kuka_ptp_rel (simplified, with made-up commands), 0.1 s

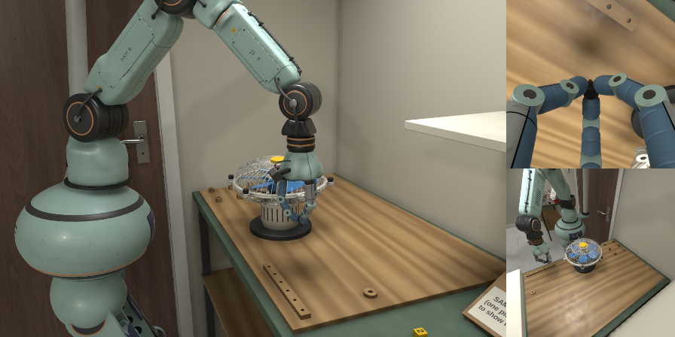R joints 40 34 99 5 43 -133, 388 -334 145, 0 0 -100, 1 100 0, 8, tips 0 -11 146, 11 6 146, -11 7 146. Torso joints 307. Base. Camera 18 -1115 494, 31 91 -27, 94 -33 -3

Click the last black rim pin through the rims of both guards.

PTP_REL {A1 -2.39, A2 -1.70, A3 0.64, A4 -0.32, A5 0.91, A6 2.68}
GRIP(11.1)
